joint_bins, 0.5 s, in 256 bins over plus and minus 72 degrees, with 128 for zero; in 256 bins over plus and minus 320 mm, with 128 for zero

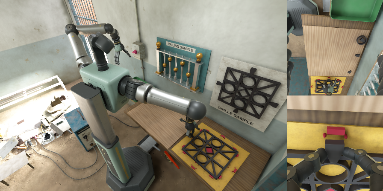R joints 62 83 -100 106 -58 -23 116, 332 -518 41, -1 -17 -98, 100 -8 0, 21, tips 0 -21 144, 23 78 144, 0 18 146, -23 84 143. L joints -18 135 40 119 -63 45 -34, 444 244 488, 5 -17 -98, 98 -17 8, 126, tips 0 76 145, 23 -74 147, 0 -74 147, -23 -74 147. Torso joints 840. Base. Camera -403 -732 1058, 57 53 -63, 61 -78 -10

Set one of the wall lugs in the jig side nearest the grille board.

128 128 128 128 128 128 128 11 128 128 128 128 128 128 128 128 128 128 128 128 128 128 128 128 128 128 128 255 128 128 128 128 128 128 128 128 128 128 128 128 128 128 128 128
